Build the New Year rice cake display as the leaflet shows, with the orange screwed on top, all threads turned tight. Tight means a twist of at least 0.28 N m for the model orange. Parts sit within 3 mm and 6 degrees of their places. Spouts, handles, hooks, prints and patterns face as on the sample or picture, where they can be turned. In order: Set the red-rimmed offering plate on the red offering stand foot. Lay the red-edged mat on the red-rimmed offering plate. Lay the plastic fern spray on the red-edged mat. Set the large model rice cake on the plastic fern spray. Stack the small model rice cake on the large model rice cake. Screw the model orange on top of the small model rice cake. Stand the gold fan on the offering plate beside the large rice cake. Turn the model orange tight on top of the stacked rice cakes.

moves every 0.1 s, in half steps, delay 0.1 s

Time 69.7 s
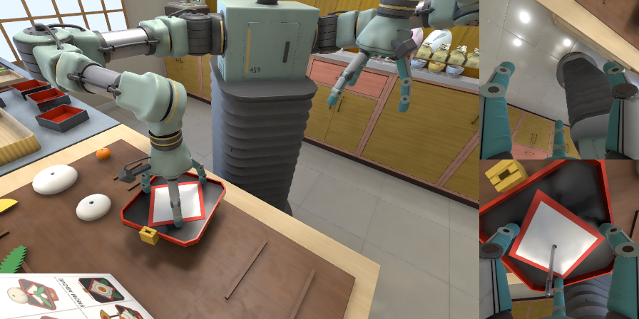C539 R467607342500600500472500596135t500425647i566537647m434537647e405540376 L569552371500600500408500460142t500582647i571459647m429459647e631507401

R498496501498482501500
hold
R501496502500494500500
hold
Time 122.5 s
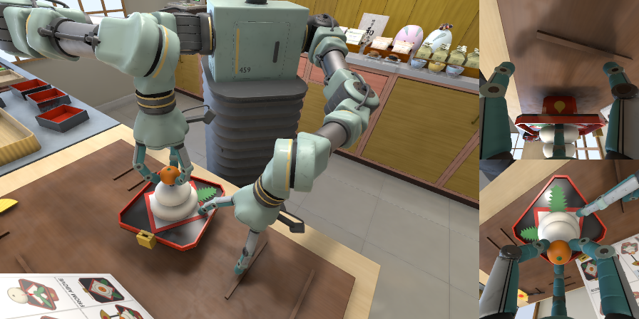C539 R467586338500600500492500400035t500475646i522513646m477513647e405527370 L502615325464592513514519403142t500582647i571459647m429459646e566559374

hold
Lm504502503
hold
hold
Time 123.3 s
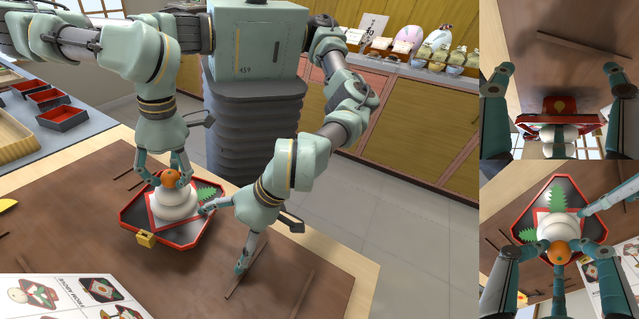C539 R467588338500600500492500400035t500475646i522513646m477513647e405528370 L502614325464592513514519403142t500582647i571459647m429459647e566559374

R501502502500520500500t500534479i461477469m540476467
R501502502500550500500
R501502502500590500500t500533480
R503502501500622500500 Lm505503501
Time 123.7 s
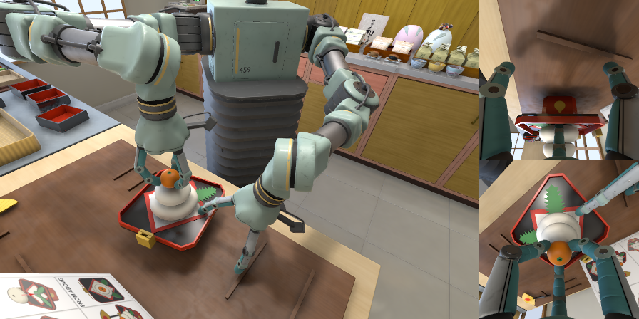C539 R467588338500600500478500402033t500477645i521513646m478513646e405529370 L502614326464592513514519403142t500582647i571459647m429459647e566559374

R503502501500642500500
R503502501500652500500 L501500502
R501502502500656500500
R501502502501656502500
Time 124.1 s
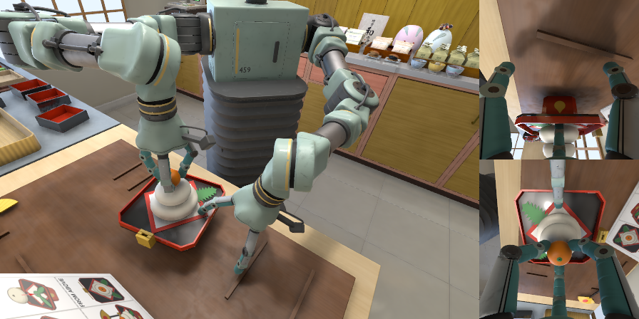C539 R468588338500600500416500445033t500477645i521512646m478513646e405532369 L502615326464593513514519403142t500582647i571459647m429459646e566559374

R501502502501656502500 L503498501
R501502502500656500500 L502498499
R501502502500658500500
R501502502500658500500 Lm504503503
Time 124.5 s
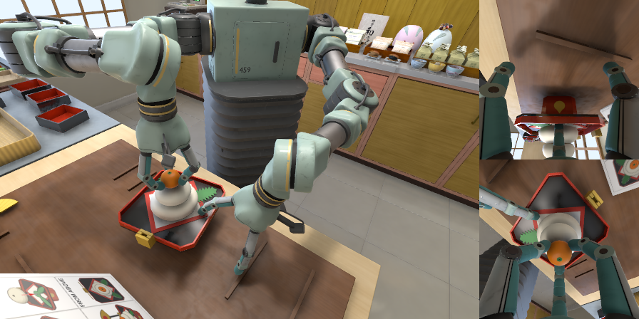C539 R468588338500600500404500528033t500477645i521512646m478513646e405535368 L502615325464593513514519403142t500582647i571459647m429459646e566559374

R499502503500658500500 L501498502
R499502503500658500500
R499502503500656500500 L500500500
R500502504500656500500 Lm504504502
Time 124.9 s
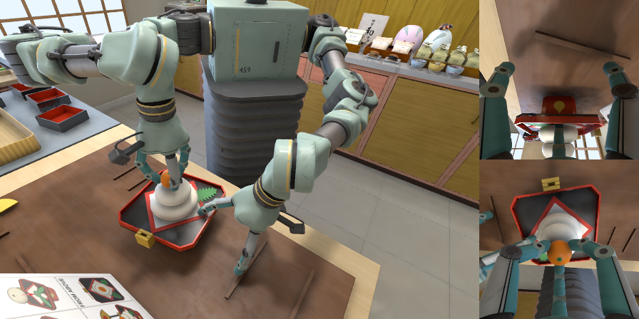C539 R467589338500600500460500592033t500477645i521512646m478513646e405540368 L502614325464593513514519403142t500582647i571459647m429458647e565559374

R502502504501656502500
R502502504500658500500
R502502504500658500500e511542495 L501498502
R502502504500658500500 L500498500
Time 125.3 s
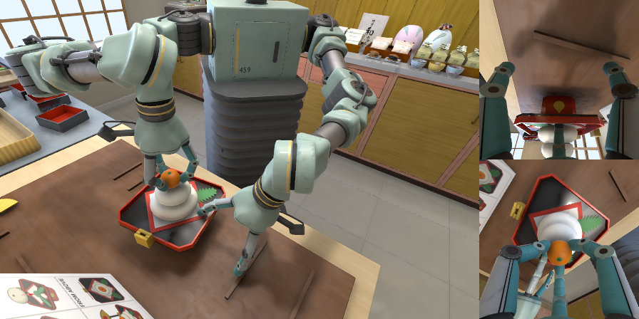C539 R467589338500600500545500589033t500477645i521512646m478513646e406545368 L502615325464592513514519403142t500582647i571459647m429458647e565559374

R502502504500656500500i461479470m538474469
R502502504500656500500 Lm504504502
R503502505500656500500 L501500502
R503502505500654500500e508524498 Lm504504501
